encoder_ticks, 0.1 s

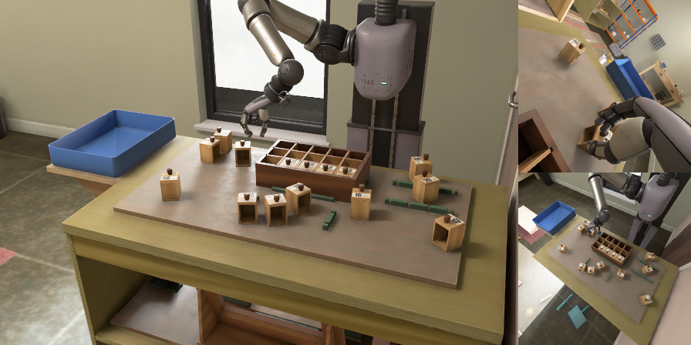R joints 144 49 26 126 -99 -86 138, 416 -273 140, 0 -1 -100, 22 -98 1, 21, tips 12 22 105, 20 56 105, 6 56 105, -8 34 55. Torso joints 765. Base. Camera 1660 297 721, -81 -37 -46, -40 92 -3
3687,2606,2345,3477,921,1073,3621,21,12,22,105,20,56,105,6,56,105,-8,34,55,765,0,0,2048

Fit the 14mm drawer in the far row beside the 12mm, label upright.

3790,2728,2222,3511,842,1052,3574,21,12,22,105,20,56,105,6,56,105,-8,34,55,765,0,0,2048
